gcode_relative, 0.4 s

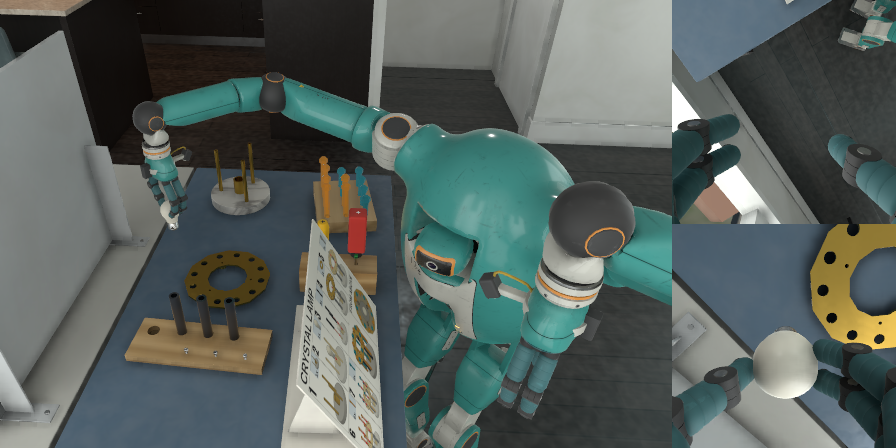R 487 -560 187, 0 -1 -100, -20 98 -1, 37, tips 0 -27 145, 12 27 146, -12 26 146. L 399 356 413, 1 0 -100, -96 -28 -1, 60, tips 0 39 145, 12 -38 146, -12 -38 146. Base. Camera 829 515 933, -50 -62 -60, -79 62 2

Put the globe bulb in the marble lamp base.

T1 G91 G1 X-77.2 Y-65.0 Z24.9 A0.1 B0.3 C4.9 S22.5
T2 G91 G1 X0.0 Y0.0 Z0.0 A0.0 B0.0 C0.0 S60.4
